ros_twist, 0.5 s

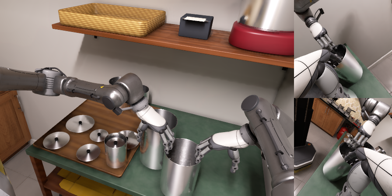R 659 -154 188, 0 0 -100, -44 90 0, 96, tips 10 -3 133, 25 110 134, 6 108 135, -11 110 131. L 558 50 187, 0 0 -100, -43 90 1, 97, tips 10 3 134, 25 -111 134, 6 -108 135, -11 -109 131. Base. Camera 153 -344 733, 58 62 -52, 75 -66 5

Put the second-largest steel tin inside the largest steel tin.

right_twist: {linear: {x: -0.001, y: 0.002, z: 0.150}, angular: {x: 0.00, y: 0.00, z: 0.00}}
right_gripper: {position: 0.080}
right_thumb: {thumb_x: 0.000, thumb_y: 0.000, thumb_z: 0.000}
right_index: {index_x: 0.000, index_y: -0.010, index_z: 0.002}
right_middle: {middle_x: 0.001, middle_y: -0.002, middle_z: 0.001}
right_ring: {ring_x: 0.001, ring_y: -0.008, ring_z: 0.000}
left_twist: {linear: {x: 0.001, y: -0.001, z: 0.150}, angular: {x: 0.00, y: 0.00, z: 0.00}}
left_gripper: {position: 0.079}
left_thumb: {thumb_x: 0.000, thumb_y: 0.000, thumb_z: 0.000}
left_index: {index_x: 0.000, index_y: 0.011, index_z: 0.000}
left_middle: {middle_x: 0.000, middle_y: 0.003, middle_z: -0.001}
left_ring: {ring_x: -0.001, ring_y: 0.005, ring_z: 0.000}
cmd_vel: {linear: {x: 0.000, y: 0.000}, angular: {z: 0.000}}
